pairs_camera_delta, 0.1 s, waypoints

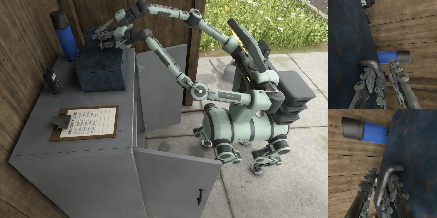R -314 -373 1043, -87 47 15, 44 59 68, 27. L -310 -326 997, -93 -1 37, -27 -64 -72, 32. Camera 1586, -1 -68 -73

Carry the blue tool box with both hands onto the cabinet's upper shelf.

R: position x=+0 y=-1 z=-2 rotation rx=-0.2 ry=-0.3 rz=+0.1 grip=-27 | L: position x=+0 y=+0 z=+0 rotation rx=-0.1 ry=-0.3 rz=+0.0 grip=-30
